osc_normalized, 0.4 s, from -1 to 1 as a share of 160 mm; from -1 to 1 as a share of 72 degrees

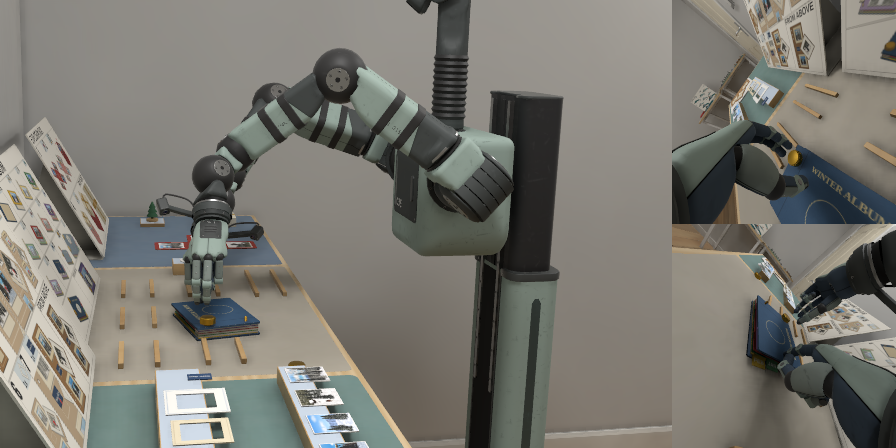R 522 80 15, 8 20 -98, 34 92 22, 0, tips 28 66 79, 24 93 102, 5 34 54, -8 31 49. L 536 233 67, 1 -1 -100, -10 -99 1, 37, tips 12 -15 105, 20 -64 106, 5 -64 105, -9 -34 55. Base. Camera 655 1667 469, -22 -96 -19, -97 22 3

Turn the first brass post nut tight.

[0.001, -0.003, 0.003, 0.000, 0.000, 0.000, 1.00, 0.000, 0.000, 0.000, 0.000, 0.000, 0.000, 0.000, 0.000, 0.000, 0.000, 0.000, 0.000, -0.027, 0.112, -0.060, 0.004, 0.006, 0.007, 0.08, 0.000, 0.000, 0.000, 0.000, 0.000, 0.000, 0.000, 0.000, 0.000, 0.000, 0.000, 0.000, 0.000, 0.000, 0.000]
